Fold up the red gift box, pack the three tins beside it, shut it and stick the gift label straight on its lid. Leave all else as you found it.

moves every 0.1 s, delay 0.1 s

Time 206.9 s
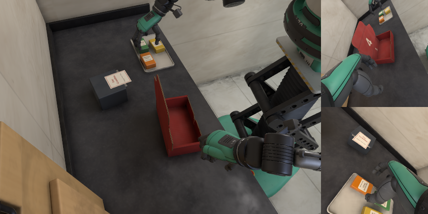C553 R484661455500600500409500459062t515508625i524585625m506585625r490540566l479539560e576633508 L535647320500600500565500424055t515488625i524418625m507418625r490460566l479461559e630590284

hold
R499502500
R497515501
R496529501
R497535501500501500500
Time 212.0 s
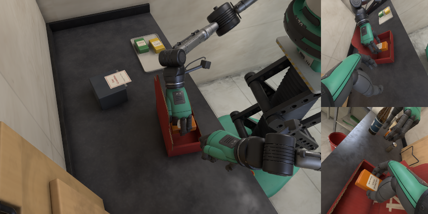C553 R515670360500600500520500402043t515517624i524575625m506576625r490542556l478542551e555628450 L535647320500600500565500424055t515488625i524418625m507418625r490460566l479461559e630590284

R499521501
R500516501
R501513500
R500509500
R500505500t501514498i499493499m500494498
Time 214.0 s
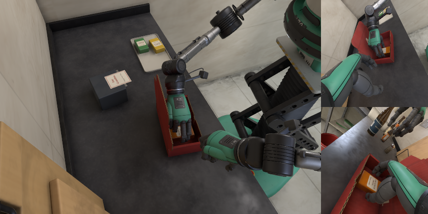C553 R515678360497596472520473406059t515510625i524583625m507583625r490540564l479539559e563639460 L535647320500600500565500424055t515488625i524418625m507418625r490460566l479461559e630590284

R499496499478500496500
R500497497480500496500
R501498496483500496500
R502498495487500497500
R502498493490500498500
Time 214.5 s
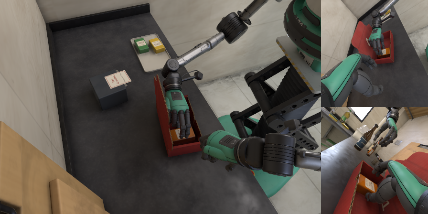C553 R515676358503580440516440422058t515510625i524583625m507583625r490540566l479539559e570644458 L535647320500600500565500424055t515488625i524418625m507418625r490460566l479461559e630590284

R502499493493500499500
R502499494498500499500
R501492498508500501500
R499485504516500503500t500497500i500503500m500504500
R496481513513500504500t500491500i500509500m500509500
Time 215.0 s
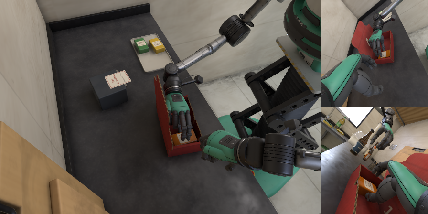C553 R516673355504580440516440422058t515510625i524583625m507583625r490540566l479539559e568643458 L535647320500600500565500424055t515488625i524418625m507418625r490460566l479461559e630590284

R494480522506500503500t500486500i500514500m500514500e490494522
R490479534505499505500t500483499i499515500m500517500e492495530
R487479544506499509500t500487499i500512499e493494536
R485483550507500510500i500506499
R484486553506500509500
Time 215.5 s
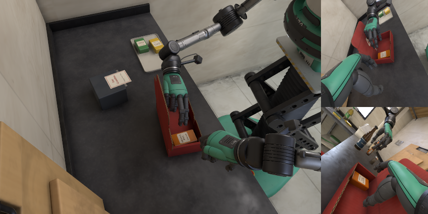C553 R510663372494587452523454414096t515491624i524603625m507603625r490540566l479539559e564640475 L535647320500600500565500424055t515488625i524418625m507418625r490460566l479461559e630590284

R484489554505499508500
R483491553505499507500
R483493553505499507500
R483494554505499507500
R484494554505500506500
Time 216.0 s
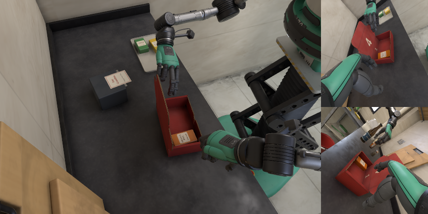C553 R501659401481590460529466410096t515489623i524604625m507604625r490540566l479539559e566635491 L535647320500600500565500424055t515488625i524418625m507418625r490460566l479461559e630590284

R483494554505500506500
R483495554505499507500
R483496554505499507500
R483497553505500506500
R483498554505500507500
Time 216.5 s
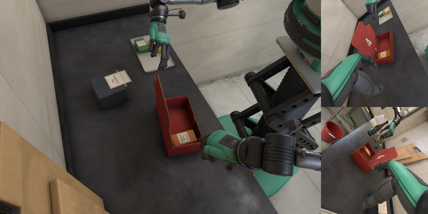C553 R492656430470590468533478408096t515489623i524604625m507604625r490540566l479539559e568630504 L535647320500600500565500424055t515488625i524418625m507418625r490460566l479461559e630590284

R483499554505500507500
R484500554505500507500
R484501554505500508500e503486516
R483502554506500508500e502487514
R483504553506500508500e501489510
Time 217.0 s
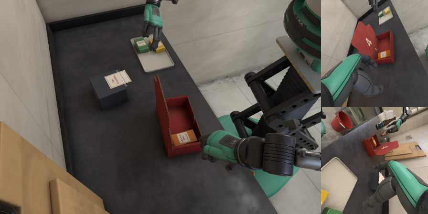C553 R482656459458587475535491407096t515489623i524604625m507604625r490540566l479539559e570623512 L535647320500600500565500424055t515488625i524418625m507418625r490460566l479461559e630590284

R484507551505499507500e499492506
R486509543504500505500e497493503
R491511530
R495506516501500501500
hold
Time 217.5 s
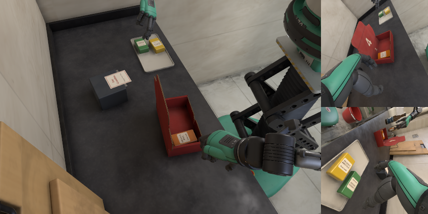C553 R475660481451585480536500407096t515489623i524604625m507604625r490540566l479539559e569621513 L535647320500600500565500424055t515488625i524418625m507418625r490460566l479461559e630590284

R500500500
hold
R500503499
R499517500
R497532501
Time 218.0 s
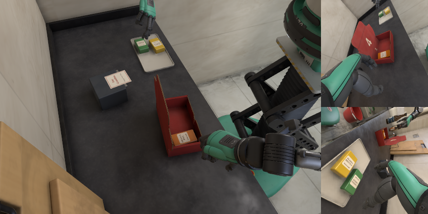C553 R475662482450585481537500407096t515489623i524604625m507604625r490540566l479539559e569621513 L535647320500600500565500424055t515488625i524418625m507418625r490460566l479461559e630590284

R497536500
R499532500
R500525500
R501518500
R500511500
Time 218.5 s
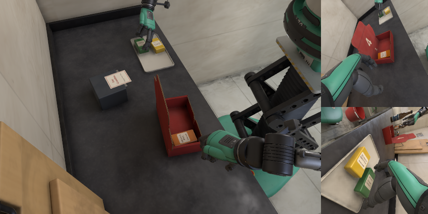C553 R474677482451585480537500407096t515489623i524604625m507604625r490540566l479539559e567625508 L535647320500600500565500424055t515488625i524418625m507418625r490460566l479461559e630590284

R500507500
R500503500
hold
hold
Rt500506501i500495501m500497500
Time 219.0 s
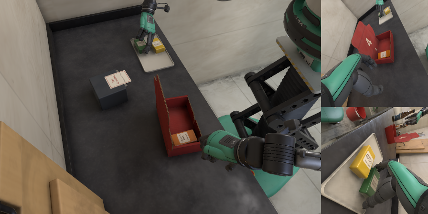C553 R474681482451585481537500407096t515489623i524604625m507604625r490540566l479539559e567626507 L535647320500600500565500424055t515488625i524418625m507418625r490460566l479461559e630590284

Rt500508501i500489501m500492500
Rt500507501i500488500m500488500
Rt500505500i500496500m500495500
Rt500499500i500502500m500495500
Rt500506501i499498500m500499500r500500499
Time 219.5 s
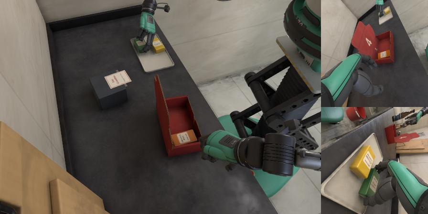C553 R474681482451585481537500407083t515497624i524595625m507595625r490540566l479539559e567626507 L535647320500600500565500424055t515488625i524418625m507418625r490460566l479461559e630590284

Rt500513502i499493501m500494500r500500497l501501498
Rt500520502i499490501m500492500
R500498500r500500497l501500497
R500492500t501517501m500491500r500500497l500500498
R501485499r500500497l500500498
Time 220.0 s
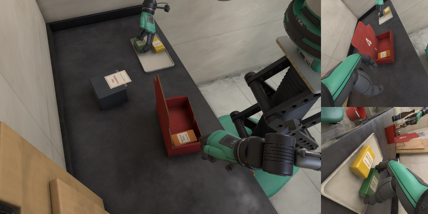C553 R474680482451585481537500407080t515499625i523594626m507594625r490540562l479539556e567625508 L535647320500600500565500424055t515488625i524418625m507418625r490460566l479461559e630590284

R509481495i500490501r500500497l500500498
R517479488500499500500
R524477477t500516501r500501497l500501498
R529476465500500500500e524499520
R529479456500502500500l500501498
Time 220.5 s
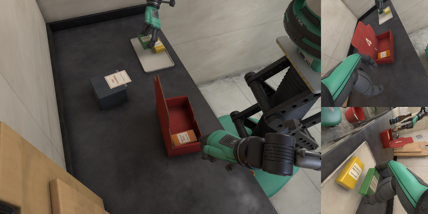C553 R484668473450585481537501407080t515499625i524593626m507594626r490540558l479540553e577625516 L535647320500600500565500424055t515488625i524418625m507418625r490460566l479461559e630590284

R527482451499502500500
R523485449499502500500r499501499l500501498
R521487448499503500500
R520489447499503500500
R520490446499502500500r500501499
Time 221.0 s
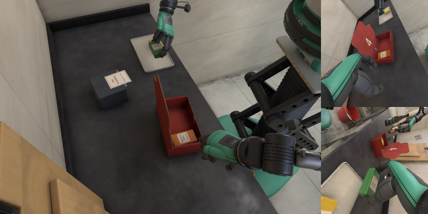C553 R496661446450585484532501405080t515499625i524593626m507594626r490541557l478542551e581627517 L535647320500600500565500424055t515488625i524418625m507418625r490460566l479461559e630590284

R518491446500502500500
R517492446500502500500
R516494445499503500500
R515494444499503500500
R513495444500502500500
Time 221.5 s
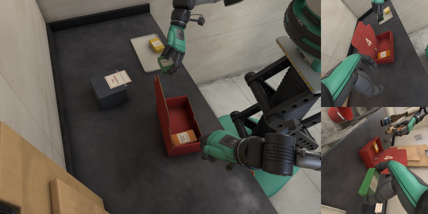C553 R504657417449585486527500404080t515499625i524593626m507594626r490542556l478542551e574634506 L535647320500600500565500424055t515488625i524418625m507418625r490460566l479461559e630590284

R512496444500502500500
R510499444499503500500
R508500443499503500500
R504502444499504500500
R499505447500504500500
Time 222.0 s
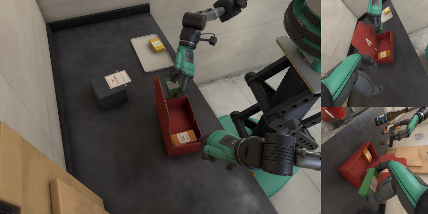C553 R509657390449585488523500403080t515499625i524593626m507594626r490542556l478542551e567638489 L535647320500600500565500424055t515488625i524418625m507418625r490460566l479461559e630590284

R494508457
R491509470
R493507486
R497503497
hold
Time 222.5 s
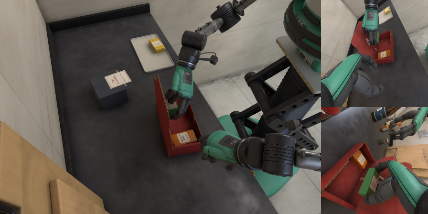C553 R506660373448585490520501402080t515499625i524593626m507594626r490542556l478542551e563639471 L535647320500600500565500424055t515488625i524418625m507418625r490460566l479461559e630590284

hold
R500512500
R499525500
R500531500500499500500
R500528500
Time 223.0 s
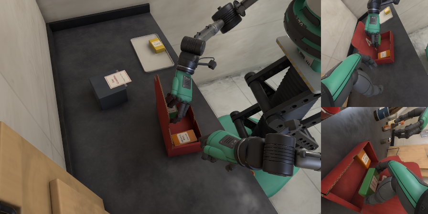C553 R506669373448585490521500402080t515499625i524593626m507594626r490542556l478542551e565641472 L535647320500600500565500424055t515488625i524418625m507418625r490460566l479461559e630590284

R500525500
R499522500
R498517500
R497512500
R498508500
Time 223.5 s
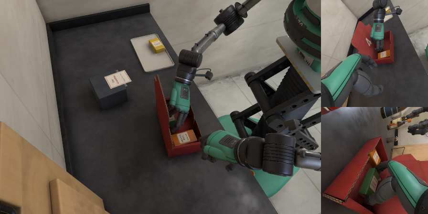C553 R505679373448585489521500402080t515499625i524593626m507594626r490542556l478542551e567642471 L535647320500600500565500424055t515488625i524418625m507418625r490460566l479461559e630590284

R499505500t499512501i500493501m499493500r500501500
R499502500t500504500i500498500m500498500
Rt500499500i500501500m500501500r500499500
Rm500502500r500499500
Rt500499500i500502500m500502500
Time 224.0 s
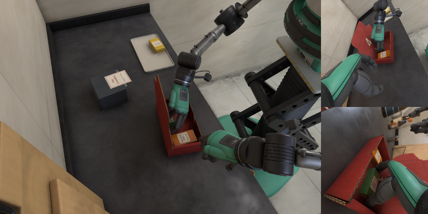C553 R504681373448585489521500402083t515497625i524595626m507595625r490542556l478542551e567642471 L535647320500600500565500424055t515488625i524418625m507418625r490460566l479461559e630590284

Rt500498500i500502500m500502500
R500500500t500495499i500504500m500506500r500500501l500499501
Ri500505500m500506500r500498503l501498503
Rt500497500i500504500r500499506l501498505
Ri500502500l500499503
R500498500r500500503l500500502
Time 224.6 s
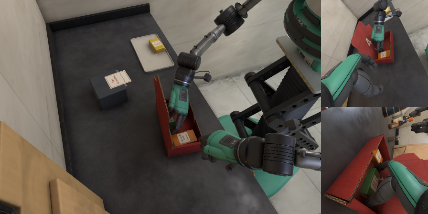C553 R504681373448585489521500402095t515492624i524602626m507602626r490540561l479539555e567642471 L535647320500600500565500424055t515488625i524418625m507418625r490460566l479461559e630590284

R500491500r500500502l500500502
R501482500r500500502
R502472501r500500502
R502466502t500498499i500502499m500502500r500500502l500500502
R501469509r500500502
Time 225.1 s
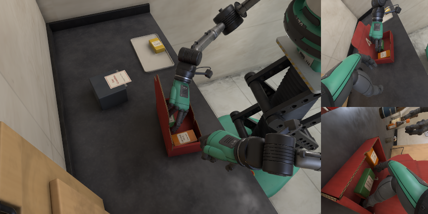C553 R505674373448585489521500402095t515492624i524602626m507602625r490540564l478539557e566641472 L535647320500600500565500424055t515488625i524418625m507418625r490460566l479461559e630590284

R499476518
R496480532501498497500l501500501e498495521
R494481542501496495500
R494484549502495495500
R493487551502496495500
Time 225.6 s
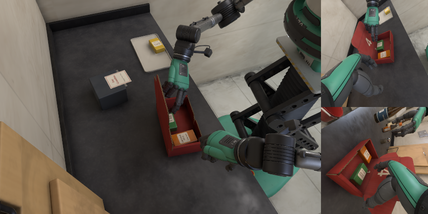C553 R503660388452587488524500403096t515490623i524604625m507604626r490540566l479539559e564637484 L535647320500600500565500424055t515488625i524418625m507418625r490460566l479461559e630590284

R493490552502497495500
R493492552502497495500
R494493552502497496500
R494494553501497496500
R493496553501497496500
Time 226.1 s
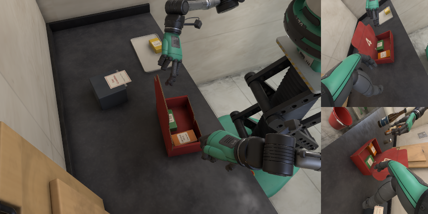C553 R500656415459591488530501405096t515490623i524604625m507604626r490540566l479539559e567631501 L535647320500600500565500424055t515488625i524418625m507418625r490460566l479461559e630590284

R493497553502497496500
R493498553502497496500
R493498552502497496500
R494499552502497496500
R494500552502497496500
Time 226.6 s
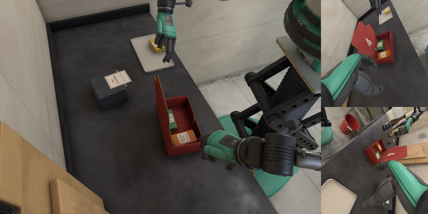C553 R497654443466593488536501407096t515490623i524604625m507604626r490540566l479539559e571625512 L535647320500600500565500424055t515488625i524418625m507418625r490460566l479461559e630590284

R493502552502497496500
R493503552502497495500
R493505552502497495500
R494508549501497496500
R495510540501498498500
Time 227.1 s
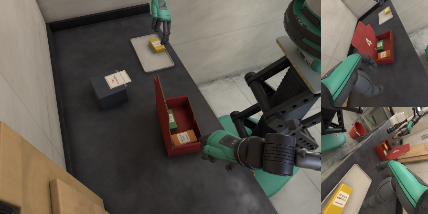C553 R494656471475596489541500409096t515490623i524604625m507604626r490540566l479539559e572620516 L535647320500600500565500424055t515488625i524418625m507418625r490460566l479461559e630590284

R497511528501499499500
R498508515
hold
hold
hold
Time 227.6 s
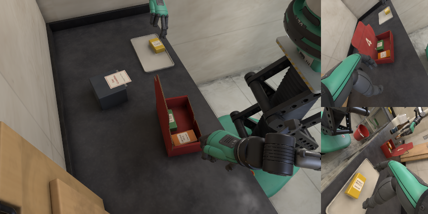C553 R493660481476596489543500410096t515490623i524604625m507604626r490540566l479539559e572619517 L535647320500600500565500424055t515488625i524418625m507418625r490460566l479461559e630590284

hold
hold
hold
R500499499
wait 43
R499517501500499500500
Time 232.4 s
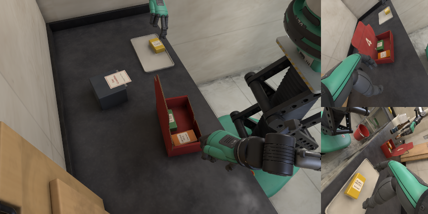C553 R493660481476596489543500410096t515490623i524604625m507604626r490540566l479539559e572619517 L535647320500600500565500424055t515488625i524418625m507418625r490460566l479461559e630590284

R498533502
R499538501500499499500
R499533501
R500525500
R500517500
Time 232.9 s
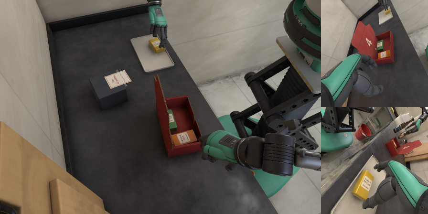C553 R492676481477597488544500410096t515490623i524604625m507604626r490540566l479539559e571624513 L535647320500600500565500424055t515488625i524418625m507418625r490460566l479461559e630590284

R500511500
R500507500t500507501i499495501m500498500
Rt500509501i499492501m500492500
Rt500508501m500489500
Rt500506500i500496500m500490500
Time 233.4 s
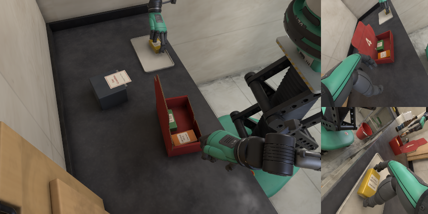C553 R492680481477597489544500410090t515496624i524599626m507601625r490540566l479539559e571624512 L535647320500600500565500424055t515488625i524418625m507418625r490460566l479461559e630590284

Rt500499500i500496500m500495500
Rm500501500
Rt500506501i500501500m500499500
Rt500516501i500499500m500496500r500500498l500500499
Rt501521501i500495501m500492500r500500497l500500497
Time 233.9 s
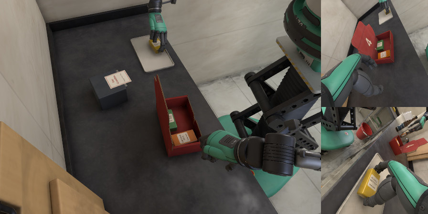C553 R492680481477597489544500410082t515498624i523595626m507595625r490540566l479539559e571624512 L535647320500600500565500424055t515488625i524418625m507418625r490460566l479461559e630590284

Rt501520500i500491501m499490499
R500499500t500518500m499489499r500500497l501500497
R500493500r500500497l501501498
R501485499l501501498
R503479492m500490500r500500497l500500498
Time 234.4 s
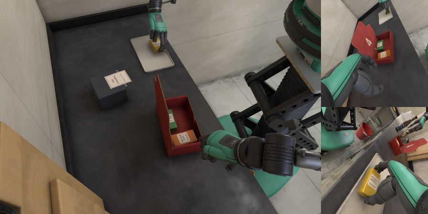C553 R492678481477597489544500410079t515501625i524595626m506595625r490540561l479540555e571624513 L535647320500600500565500424055t515488625i524418625m507418625r490460566l479461559e630590284

R505476482
R508475468500501500500r500501497l500500498
R511475456500502500500
R513478448500503500500e502503499
R514481444500504500500i499491501r499501498l500501499e499504496
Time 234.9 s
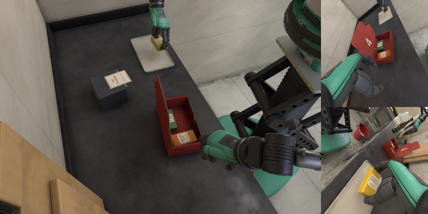C553 R496666466476597490542501409079t515501625i524595626m506595625r491541558l479540552e573624514 L535647320500600500565500424055t515488625i524418625m507418625r490460566l479461559e630590284

R514485443499504500500
R514488443499504500500
R514489444499504500500r500502499l500501499
R514490443499504500500
R514492443500503500500
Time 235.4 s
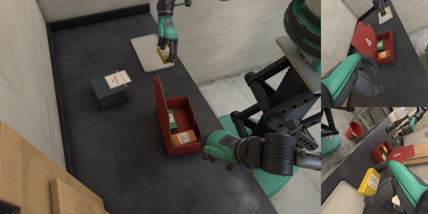C553 R503659436476597491535500406079t515501625i523595626m506595625r490543556l478542551e569629506 L535647320500600500565500424055t515488625i524418625m507418625r490460566l479461559e630590284

R514493443500504500500
R514494443499504500500
R515495442499504500500
R515497442499504500500
R514498442500504501500
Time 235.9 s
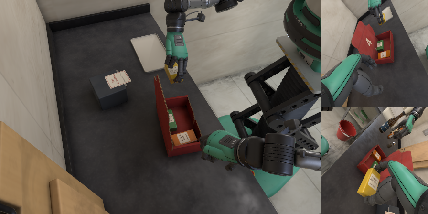C553 R511656405476597493528500404079t515501625i523595626m506595625r490543556l478542551e562633490 L535647320500600500565500424055t515488625i524418625m507418625r490460566l479461559e630590284

R514502443500505501500
R514504445499506500500
R511508455499504500500
R508510468499502501500
R504508484
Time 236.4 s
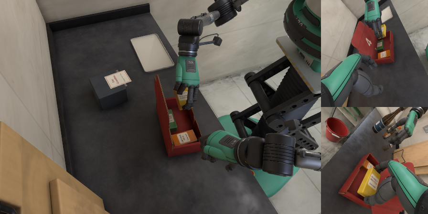C553 R517658378475597495521500402079t515501625i523595626m506595625r490543556l478542551e559635472 L535647320500600500565500424055t515488625i524418625m507418625r490460566l479461559e630590284

hold
R500500501500500500500
hold
R500501500
R500513500
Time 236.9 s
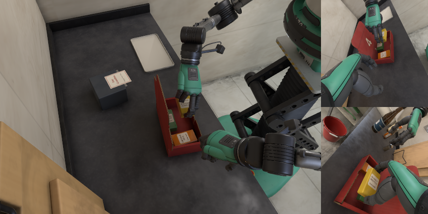C553 R518660375474597495520500402079t515501625i523595626m506595625r490543556l478542551e560636472 L535647320500600500565500424055t515488625i524418625m507418625r490460566l479461559e630590284

R500526500
R500531501
R500528501
R500524501
R500521500
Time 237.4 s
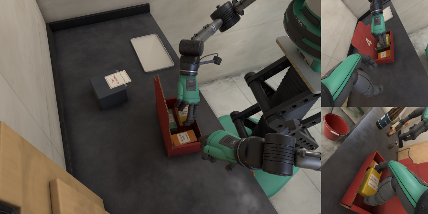C553 R518674375474597495520500402079t515501625i523595626m506595625r490543556l478542551e563639472 L535647320500600500565500424055t515488625i524418625m507418625r490460566l479461559e630590284

R499517500
R499513500 L499498501500499500500t500497500i500503500m500503500
R500508500 L496491505501495501500t500491500i500509500m500508500
R500505500t499513501i500494501m500492500 L491483512502490504500t500488500i500512500m500512500
R500503500500499500500t500505500i500498500m500497500 L483476520502481508500t500496500i500502500m500502500
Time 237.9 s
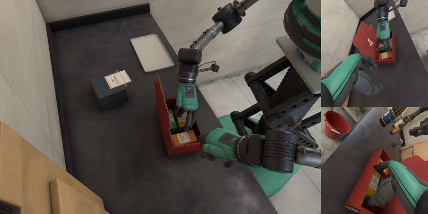C553 R517680375474596495520500402079t515500624i523595626m506594625r490543556l478542551e565640472 L533644322497600501570502429040t515481625i524426625m507426625r490460566l479461559e630589284

R500501500t501500500i500501500m500501500 L477473528503472510500i500501500m500501500
R500494500t500499500i500502500m500502500 L473474534504470511500t500497500i500503500m500503500
R500484500t500499500i500502500m500502500 L470475538505472511500t501493499i499505500m500505499r500500499
R500472500t500498500i500502500m500503500 L468477538504472511500t500498500i500501500m500502500r500501500e464544509
R500466503500501499500t500494500i500504500m500506500r500499501l500499501 L467478538504471511500t500497500i500501500m500501500r500501500
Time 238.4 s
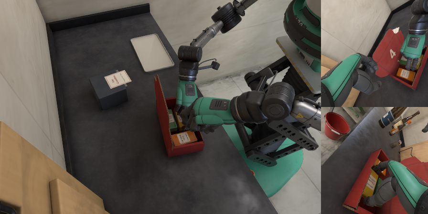C553 R517674375474597495521500402084t515498624i523597625m506597625r490543556l478542551e563639472 L518631339478598501594521472030t515475624i524430625m507430625r490460566l479461559e622600285

R496473517501501495500t500494500i500505500r500499502 L466480538504469512500t500492498i500504499m500504499r500500499l500500499
R493485532502502491500r500498506l501498505 L466485538504469512500t500498500i500502500m500501500r500499500l500500501
R490493538502502489500t500498500r500499504l501499504 L470490532503475510500t500502500l500500501
R490500536502502490500r500499506l501498504 L477496524501484506500i500498501r500500501l500500501
R493514526r500499505l501498503 L487500512500493503500i500499500
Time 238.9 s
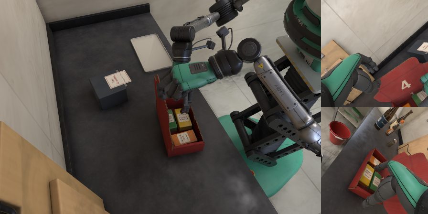C553 R514667390488599498518500402096t515491624i523602625m506602625r490541561l479539556e561636479 L501623356462592493591539517028t515474624i524431625m507431625r490460566l479461560e595621303

R498526515
R500525507l500500502
R500517502r500500501 L501500500500500500500
R499511500
R500509500l500501501
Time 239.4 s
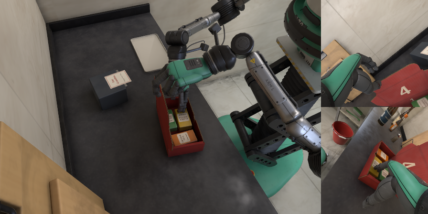C553 R514676394489599498518500402096t515491624i523602625m507602625r490540566l479538559e564638482 L500623357461592492590540519029t515475624i524431625m507431625r490460566l479461560e593621304

hold
R500506501i501500500
hold
hold
hold
Ri500499500
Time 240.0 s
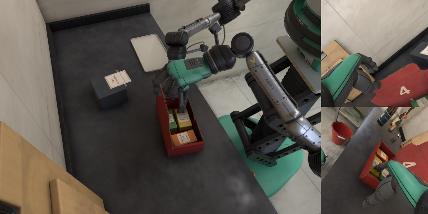C553 R514677394489599496518498402096t515491624i524603625m507602625r490540566l479539559e565638482 L501623357461592492590540519029t515475624i524431625m507431625r490460566l479461560e593621304

hold
Rm499500501 L499500499
Ri501501499
Ri501501498
Ri501502498
Ri501503498m499501501
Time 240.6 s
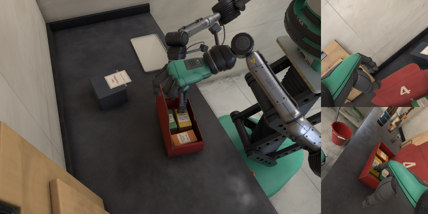C553 R514677394489599496518498402096t515491624i524602625m506602625r490540566l479539559e565638482 L501623357461592492590540519029t515475624i524431625m507431625r490460566l479461560e593621304

L499505499
Ri500500501 L499514499
Rm500501502 L500521499
Ri499498501 L500523499
Ri499498501 L499521499
